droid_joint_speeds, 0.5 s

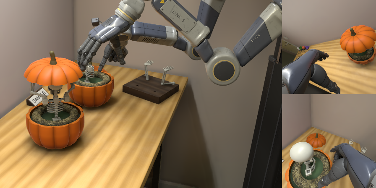R joints 10 20 -10 81 -40 -103 124, 471 -375 174, 33 -23 -92, -57 -82 0, 71, tips 15 -12 123, 15 105 124, 6 43 75, -10 40 66, -22 38 60. L joints -20 47 -5 81 -11 -93 20, 591 24 340, 0 0 -100, -100 0 0, 96, tips 15 12 123, 21 -106 124, 4 -106 125, -13 -107 122, -28 -104 102. Torso joints 711. Base. Camera 856 1024 737, -33 -84 -43, -94 33 6

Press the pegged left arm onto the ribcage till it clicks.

[0.20, -0.17, -0.01, 0.23, -0.01, 0.09, -0.75, 0.64, 0.000, 0.040, 0.002, 0.000, -0.045, 0.001, 0.000, 0.000, 0.000, 0.000, 0.000, 0.000, 0.000, 0.000, 0.000, 0.00, 0.00, 0.00, 0.00, 0.00, 0.00, 0.00, 0.00, 0.000, 0.000, 0.000, 0.000, 0.000, 0.000, 0.000, 0.000, 0.000, 0.000, 0.000, 0.000, 0.000, 0.000, 0.000, 0.000, 0.000, 0.000, 0.000]
